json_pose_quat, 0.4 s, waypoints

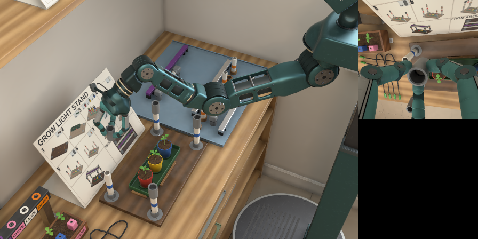R 598 428 274, 16 23 -96, -55 -79 -27, 24, tips 0 -19 152, 19 11 152, -18 10 152. Base. Camera -64 1197 1327, 33 -62 -71, -88 -47 0
{"arm": {"position": [0.598, 0.428, 0.274], "rotation": [0.132, -0.945, 0.296, -0.041], "gripper": 0.024, "thumb": [0.000, -0.019, 0.152], "index": [0.019, 0.011, 0.152], "middle": [-0.018, 0.010, 0.152]}, "base": [0.000, 0.000, 0.000]}

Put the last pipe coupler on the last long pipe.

{"arm": {"position": [0.571, 0.503, 0.231], "rotation": [0.137, -0.960, 0.243, -0.033], "gripper": 0.010, "thumb": [0.000, -0.009, 0.148], "index": [0.005, 0.004, 0.145], "middle": [-0.003, 0.004, 0.145]}}
